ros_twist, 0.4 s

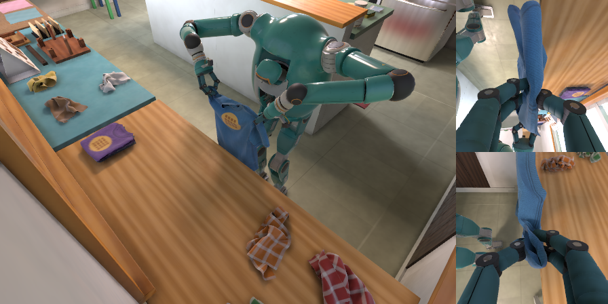R 382 -122 1025, 12 67 -73, 99 -4 12, 0, tips 0 -5 142, 12 9 145, -12 7 145. L 386 151 1022, 12 -57 -81, 99 3 13, 0, tips 0 1 141, 12 -6 145, -12 -8 145. Base. Camera 1044 667 1761, -46 -48 -74, -72 69 0

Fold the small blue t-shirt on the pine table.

right_twist: {linear: {x: 0.040, y: -0.003, z: -0.123}, angular: {x: -0.03, y: 0.15, z: 0.05}}
right_gripper: {position: 0.000}
right_thumb: {thumb_x: 0.000, thumb_y: 0.000, thumb_z: 0.000}
right_index: {index_x: 0.000, index_y: 0.000, index_z: 0.000}
right_middle: {middle_x: 0.000, middle_y: 0.000, middle_z: 0.000}
left_twist: {linear: {x: 0.039, y: 0.003, z: -0.124}, angular: {x: 0.05, y: 0.17, z: -0.04}}
left_gripper: {position: 0.000}
left_thumb: {thumb_x: 0.000, thumb_y: 0.000, thumb_z: 0.000}
left_index: {index_x: 0.000, index_y: 0.000, index_z: 0.000}
left_middle: {middle_x: 0.000, middle_y: 0.000, middle_z: 0.000}
cmd_vel: {linear: {x: 0.000, y: 0.000}, angular: {z: 0.000}}
